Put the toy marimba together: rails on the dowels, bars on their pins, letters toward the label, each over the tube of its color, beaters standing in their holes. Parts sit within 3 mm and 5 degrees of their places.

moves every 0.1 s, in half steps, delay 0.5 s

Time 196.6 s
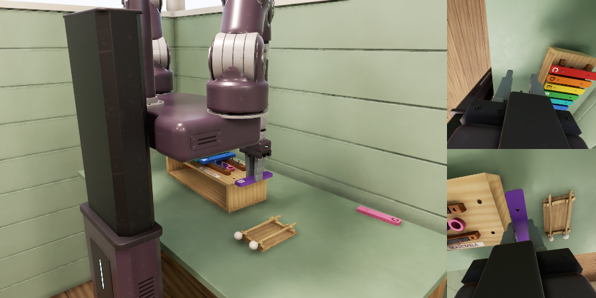C517 R521602506500600500562500422028e517476490 L419573564500600500581500559038e427450543

R452472585501502501500
R458492571501502501500
R468512556501502501500
R482526531
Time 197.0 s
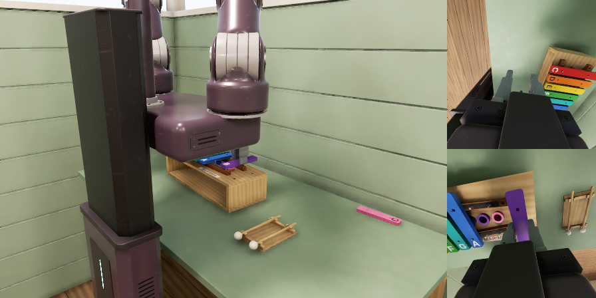C517 R510594525500600499561499421028e508474493 L419573564500600500581500559038e427450543

R496528510
R501518499
R502506496
hold
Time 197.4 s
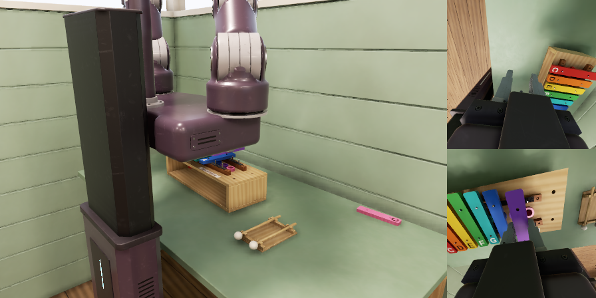C517 R501592541500600499560499420028e502480498 L419573564500600500581500559038e427450543

hold
R500504497
R500508497
R500510497
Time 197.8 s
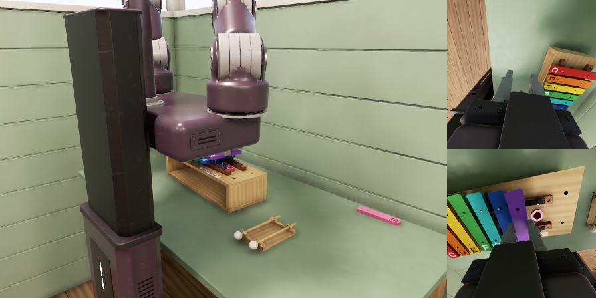C517 R500597542499600500560500420028e502484500 L419573564500600500581500559038e427450543

R500508497
R500508497
R500508497
R500508497
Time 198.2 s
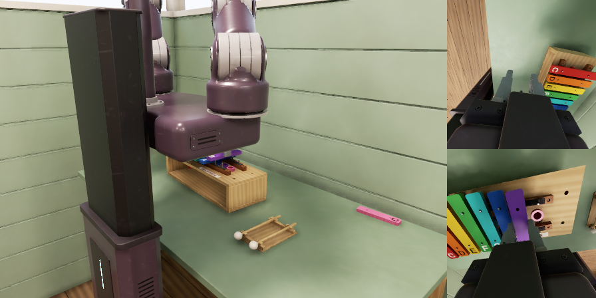C517 R500598542500600500560500420028e502484500 L419573564500600500581500559038e427450543

R502506496
R502506496
R500508497
R500506497
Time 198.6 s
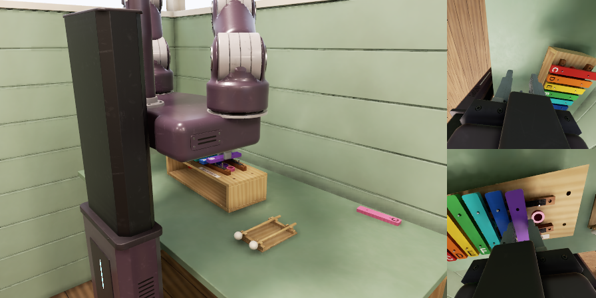C517 R500600542500600500560500420028e501486500 L419573564500600500581500559038e427450543

R500504500
hold
hold
hold
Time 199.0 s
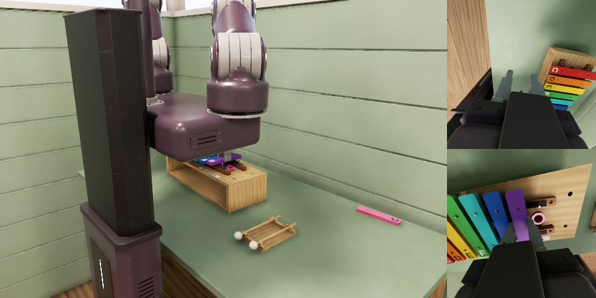C517 R500602542499600500560500420028e502488501 L419573564500600500581500559038e427450543

R500498497500500500510
R500498497500500500503
R500492497
R499482499
R514472492500496500500
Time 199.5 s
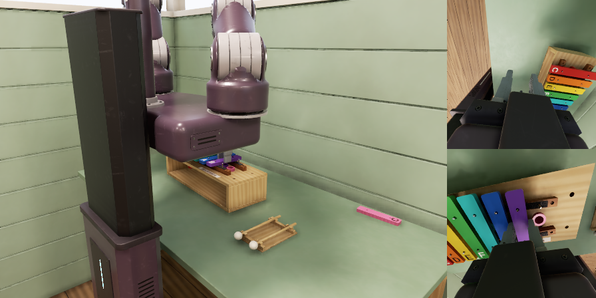C517 R500603542500600500559500420028e501488501 L419573564500600500581500559038e427450543

R537466484501486499500
R564472474501476499500
R587484464501466499500
R600496460500460497515
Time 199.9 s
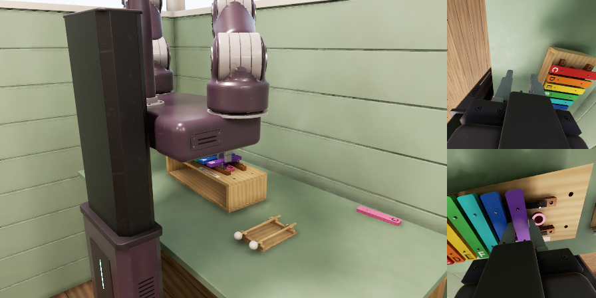C517 R500600542500600500560500420031e501487501 L419573564500600500581500559038e427450543

R604502458500460497500
R604504458500458497500
R604504458500458497500
R604504458500460494500
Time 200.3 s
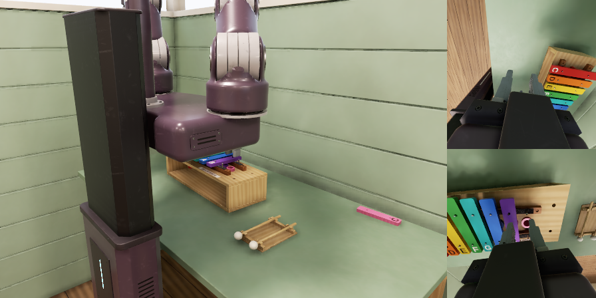C517 R513596537500600501572501431031e509480497 L419573564500600500581500559038e427450543

R604504458500460494500
R604504458499460496500
R604504458500460497500
R604504458502458496500
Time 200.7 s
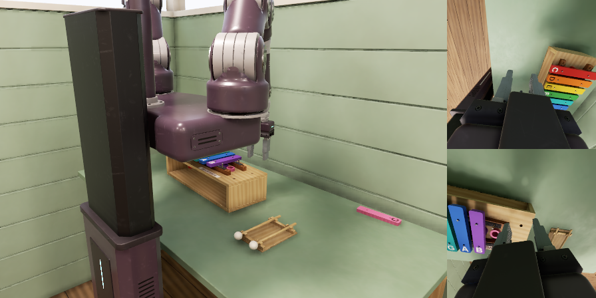C517 R535596529500600501590500456046e524479494 L419573564500600500581500559038e427450543

R606504457500458494500
R606504457500460494500
R606504460500460494500
R604506458500460494500
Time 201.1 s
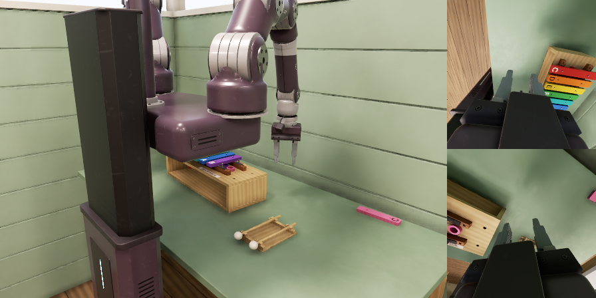C517 R557597520501600502599499485046e538480488 L419573564500600500581500559038e427450543

R604504458500458494500
R604504458499458496500
R604504458500460494500
R604510458500460494500
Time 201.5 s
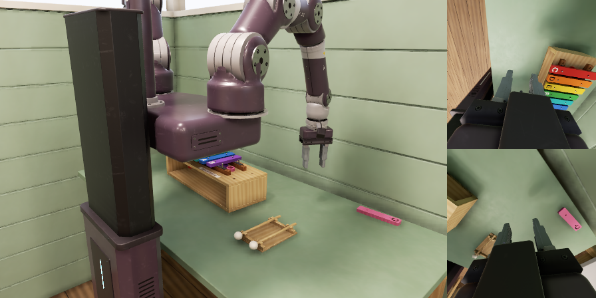C517 R582599511503600504598497519046e552483481 L419573564500600500581500559038e427450543

R603518460499460493500
R590538464497464494500
R571562470499472496500
R546582481502484496500
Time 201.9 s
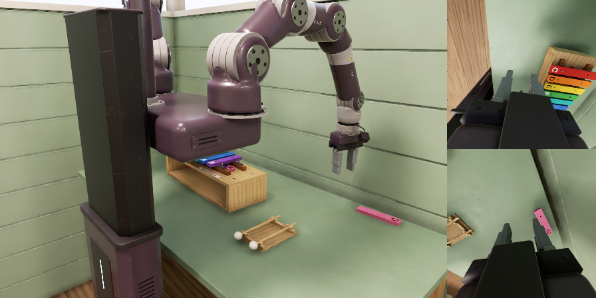C517 R602600503503600504589495545046e563489474 L419573564500600500581500559038e427450543

R519588493502494496500
R503578497500498497500
R500556500
R500532500
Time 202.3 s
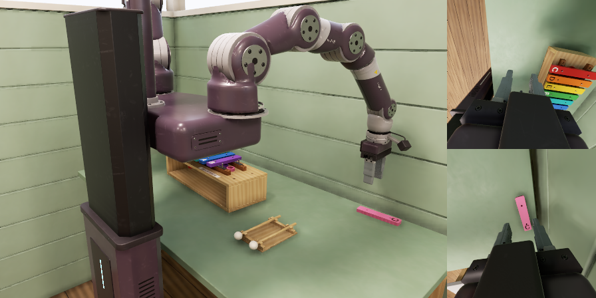C517 R622610495504600504573494568046e572505468 L419573564500600500581500559038e427450543

hold
hold
R497500500
hold
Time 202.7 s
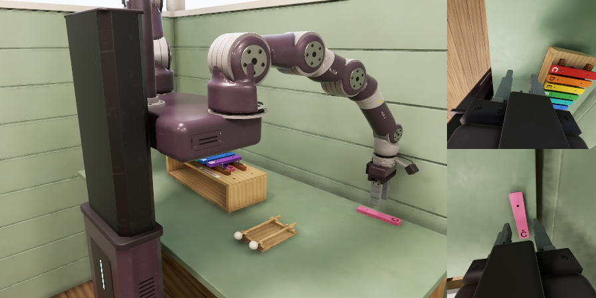C517 R623625495504600504572494569046e573523467 L419573564500600500581500559038e427450543

hold
hold
hold
hold
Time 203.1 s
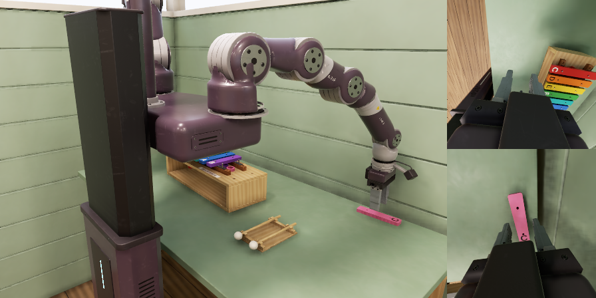C517 R623626495505600505572493569046e572525467 L419573564500600500581500559038e427450543

R502512493
R503526489
R502534490
R502530496
R500518497
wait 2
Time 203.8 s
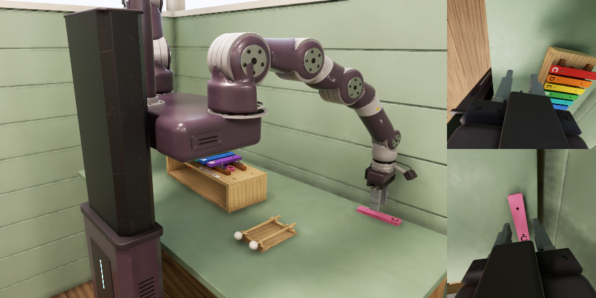C517 R623629494505600505572493569046e572529466 L419573564500600500581500559038e427450543

R499498499501502499460
R499498499500502500460
R499498499500500500465
hold
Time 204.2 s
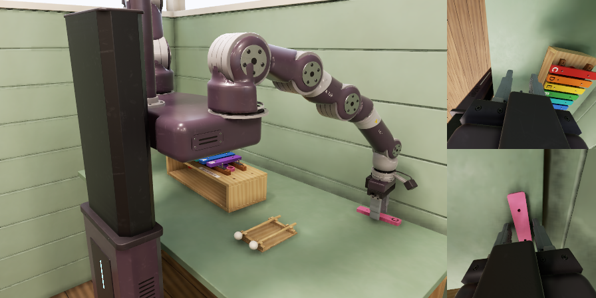C517 R624633493505600505572493569046e571535465 L419573564500600500581500559038e427450543

hold
hold
R499486499
R496472501500504500500
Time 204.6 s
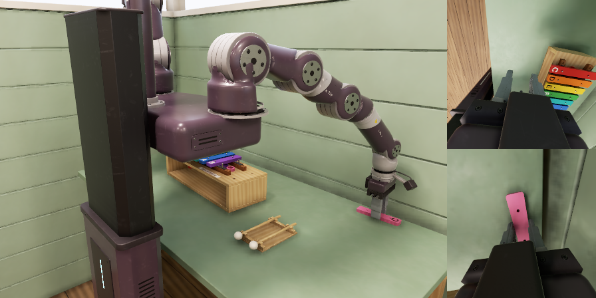C517 R623633493505600505573493568029e571535465 L419573564500600500581500559038e427450543

R476462512500522503500
R450456526500542503500
R430448537498560504500
R417442544500570506500
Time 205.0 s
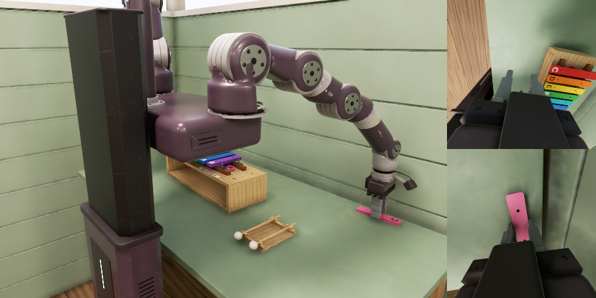C517 R623632494506600505573493568029e571533465 L419573564500600500581500559038e427450543

R413440545500574506500
R413438545498576504500
R413438545498576504500
R414440546500576503500
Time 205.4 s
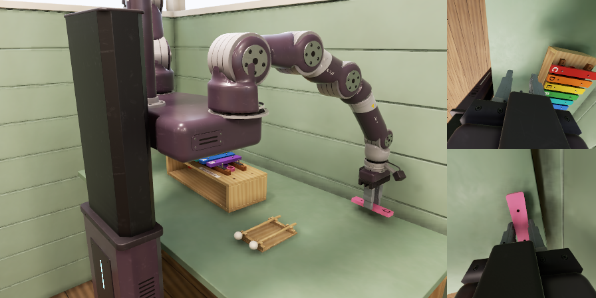C517 R612622500506600503592493539029e569516471 L419573564500600500581500559038e427450543

R414440546500576503500
R416440545499576501500
R417442544499574501500
R421444542500568500500
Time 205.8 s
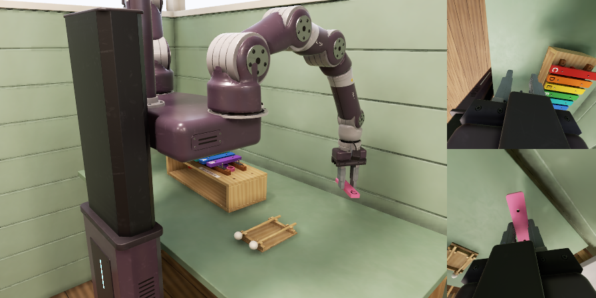C517 R594609510506600500599494484029e560499480 L419573564500600500581500559038e427450543

R439458531500552500500
R460472519501536501500
R481486510500518503500
hold
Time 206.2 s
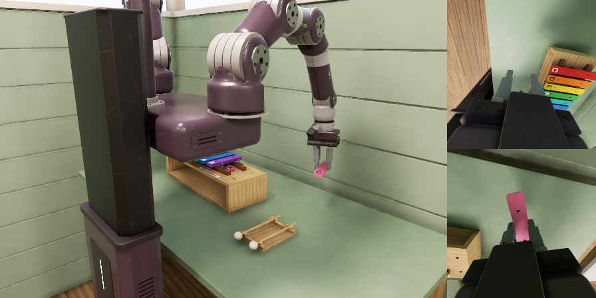C517 R577597520506600496576493435029e548487486 L419573564500600500581500559038e427450543

R500498497500500500500
hold
hold
hold
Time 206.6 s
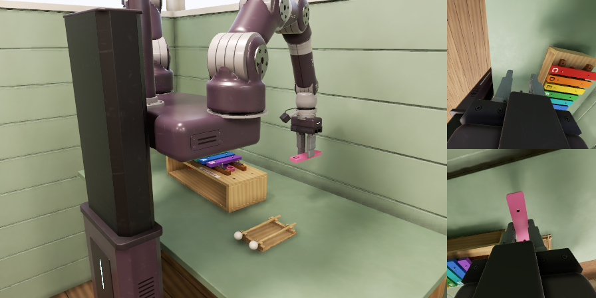C517 R569592524505600494559493420029e542482489 L419573564500600500581500559038e427450543

B496505500
R500500497 B488514500
B479523500
B471531500
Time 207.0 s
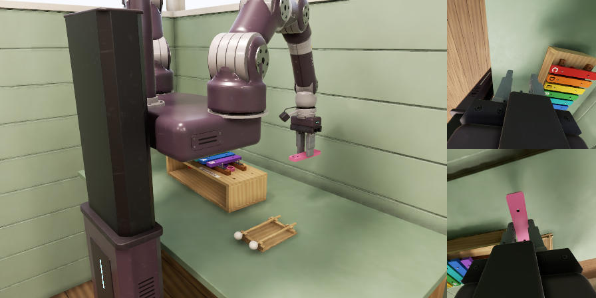C517 R569592524505600495560493420029e541482489 L419573564500600500581500559038e427450543

B465539500
B461544500
B458547500
B458547500
